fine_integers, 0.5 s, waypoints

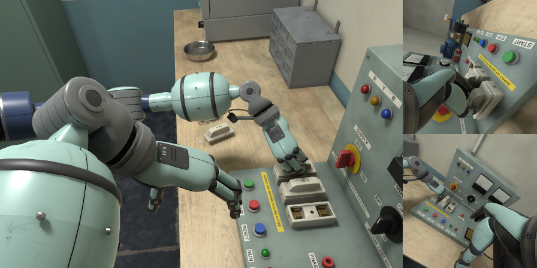R 531 -11 322, 0 0 -100, 100 0 0, 96, tips 15 -12 123, 21 106 124, 4 106 125, -13 107 122. L 794 213 112, 61 1 -79, -1 100 1, 21, tips 15 -27 125, 23 -64 125, 6 -62 126, -10 -40 66. Camera 547 -260 694, 2 73 -69, 100 -8 -6
53078,-1059,32177,22217,22194,-23,9600,1492,-1201,12307,2112,10563,12425,394,10631,12533,-1256,10666,12163,79412,21305,11236,-22,24866,167,2077,1482,-2724,12483,2346,-6376,12527,616,-6226,12618,-987,-4008,6574

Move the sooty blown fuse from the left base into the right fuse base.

53086,-1078,32169,22218,22198,-12,9600,1492,-1200,12307,2112,10562,12425,393,10631,12533,-1256,10666,12164,79443,21293,11233,-26,24864,173,337,1634,-4076,12038,2277,-5462,12342,618,-5457,12287,-987,-4008,6479
